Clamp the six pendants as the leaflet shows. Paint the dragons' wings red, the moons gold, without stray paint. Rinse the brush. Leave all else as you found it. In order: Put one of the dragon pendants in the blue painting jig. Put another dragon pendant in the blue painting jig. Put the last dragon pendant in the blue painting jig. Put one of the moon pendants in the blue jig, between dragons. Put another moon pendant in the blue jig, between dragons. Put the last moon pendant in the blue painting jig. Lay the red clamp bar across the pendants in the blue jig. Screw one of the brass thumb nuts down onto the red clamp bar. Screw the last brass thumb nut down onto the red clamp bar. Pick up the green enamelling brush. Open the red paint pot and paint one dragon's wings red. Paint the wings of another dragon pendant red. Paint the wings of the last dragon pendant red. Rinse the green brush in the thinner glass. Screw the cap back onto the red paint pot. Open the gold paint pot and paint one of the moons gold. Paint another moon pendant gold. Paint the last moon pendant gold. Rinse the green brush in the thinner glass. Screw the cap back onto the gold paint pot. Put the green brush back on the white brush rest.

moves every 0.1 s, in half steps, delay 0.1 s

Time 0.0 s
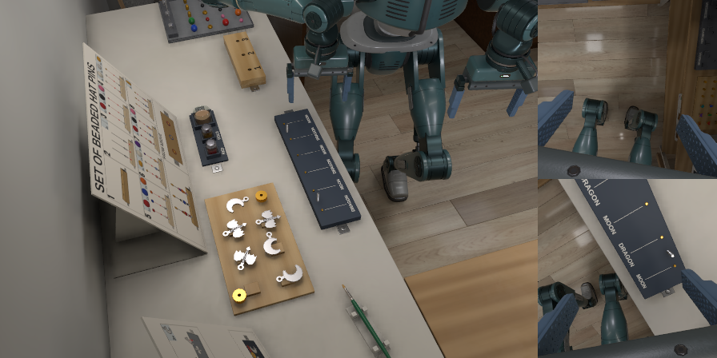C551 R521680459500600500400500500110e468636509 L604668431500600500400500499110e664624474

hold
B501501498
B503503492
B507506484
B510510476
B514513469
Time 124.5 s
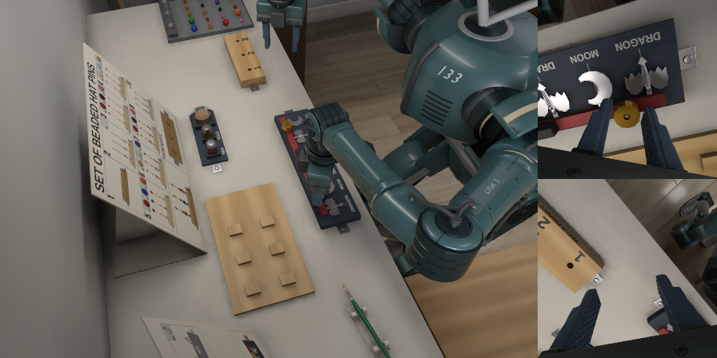C551 R503680510500600500597500477060e542638572 L520701406500600500489500401032e555641340

L500500500500382500500
L500500500502380501500
L500500500502380501500e501486504
L500500500502382501500
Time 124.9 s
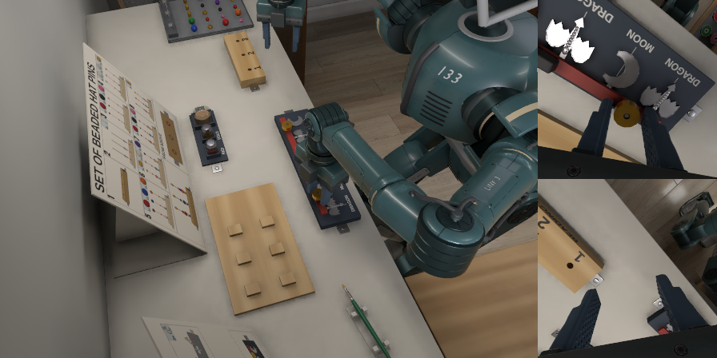C551 R503680510500600500597500477060e542638572 L520701406499600500569500428032e555639340

L500500500502382501500
L500500500502400501500
L500498500501444498500
L500500500501482498500
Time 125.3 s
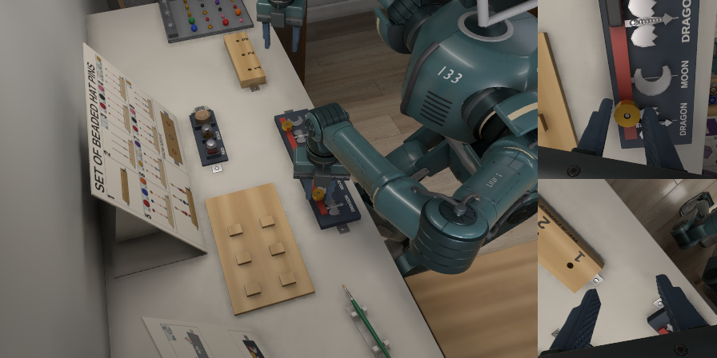C551 R503680509500600500597500477060e542638572 L520701406499600500600501502032e556636340

hold
hold
L500500500500500500489
hold
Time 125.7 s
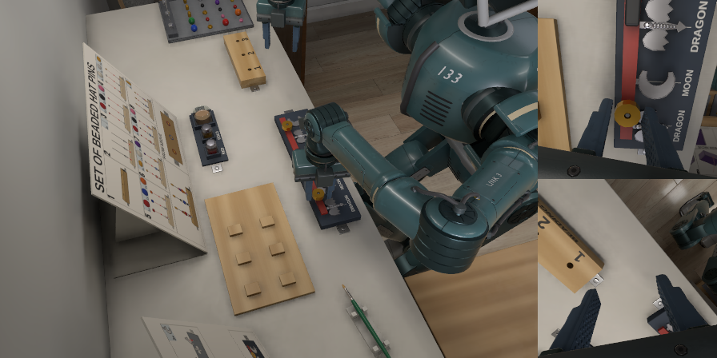C551 R503680510500600500597500477060e542638572 L520701406500600500600500510032e556636341

hold
hold
L500500500500518500500
L500500500498564499500
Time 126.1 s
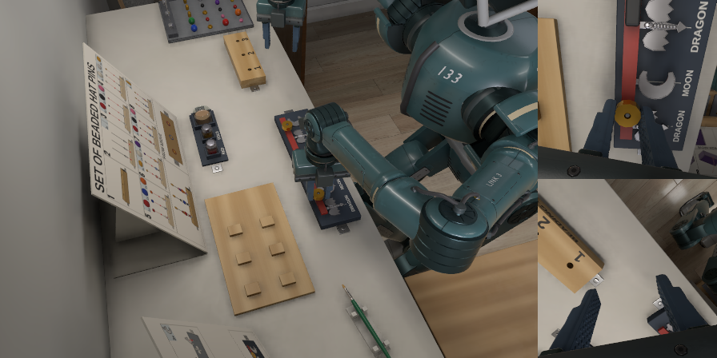C551 R503680510500600500597500477060e542638572 L520701406500600500600500509025e556636341

L500500500497602501500e497506501
L500500500500616500500
L500500500500618500500
L500500500498620499500
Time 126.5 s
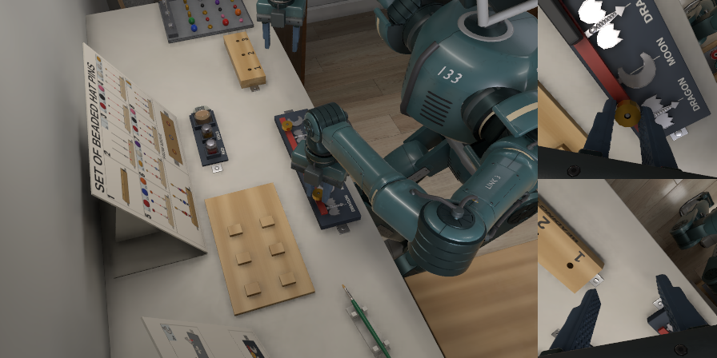C551 R503680510500600500597500477060e542638572 L520701406500600500581500441025e556638340

L500500500497620501500e501502498
L500500500498618499500
L502500501498618499500
L503500499498618499500
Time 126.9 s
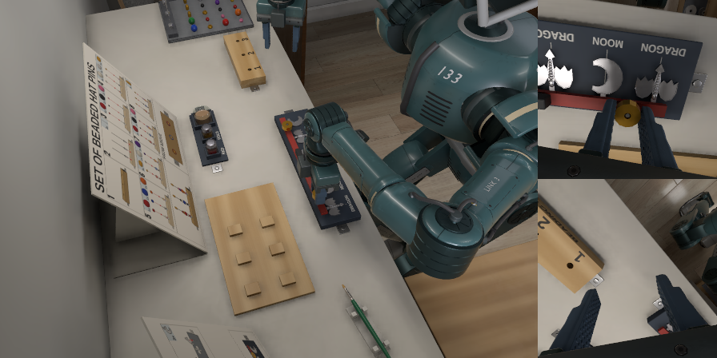C551 R503680510500600500597500477060e542639572 L520701406500600500507500400025e555639340

L501500498498620499500
L501500498498620499500
L501500498497620501500e501504498
L501500498497618501500
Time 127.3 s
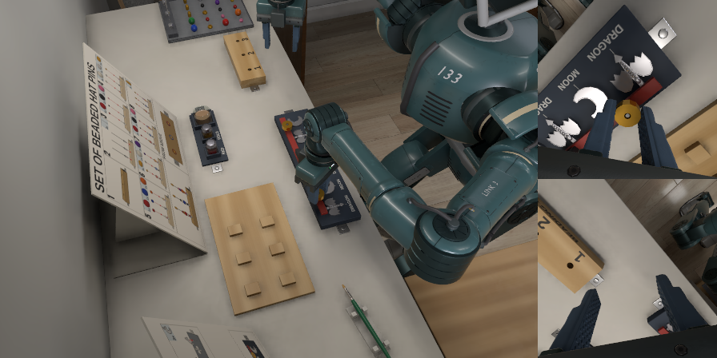C551 R503680510500600500597500477060e542638572 L520701406500600500428500431025e555643340

L501500498497618501500
L501500498497620501500
L501500498497620501500
L499500497497618501500e500502500
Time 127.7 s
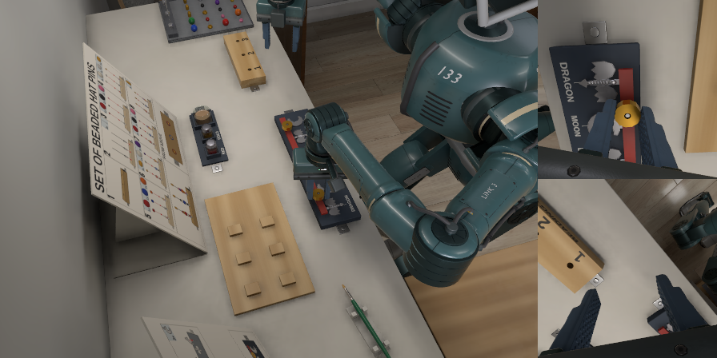C551 R503680510500600500597500477060e542638572 L520701406500600500401500510025e555644339

L499500497497618501500
L499500497497618501500
L499500497497618501500
L499500497498618499500
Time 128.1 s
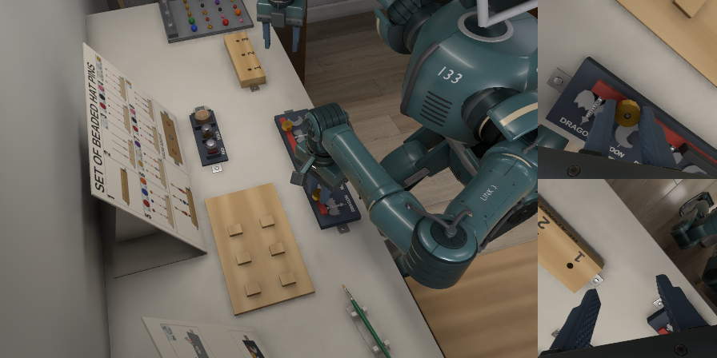C551 R503680510500600500597500477060e542639572 L520702406500600500443500582025e555646339

L499500497498618499500e501502498
L499500497497620501500
L498500499497620501500
L498500499497620501500
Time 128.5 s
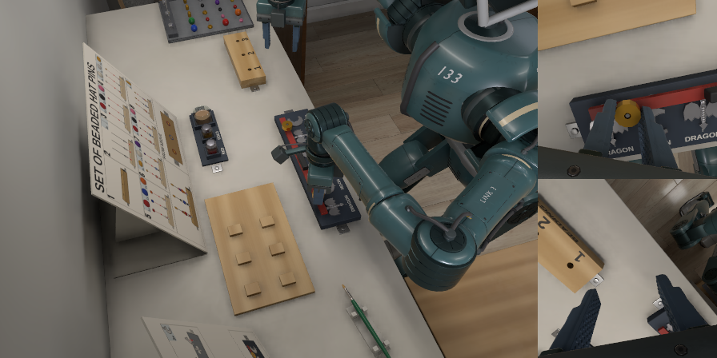C551 R503680510500600500597500477060e542638572 L520702406500600500527500596025e555647339

L498500499497600501500
L498500499497556501500e500494500
hold
hold
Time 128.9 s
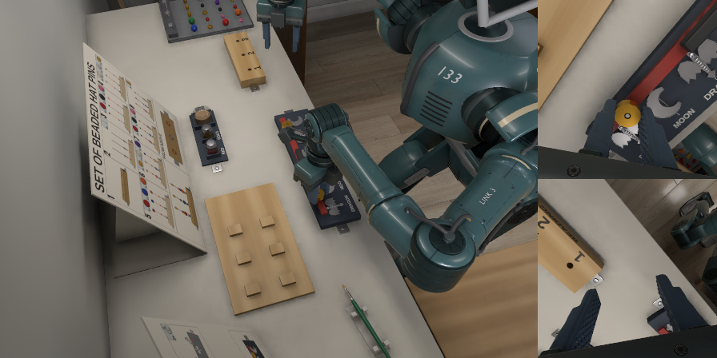C551 R503680510500600500597500477060e542639572 L520702406500600500575500566025e555648339

hold
L498500499500500500510
L498500499500500500507
hold
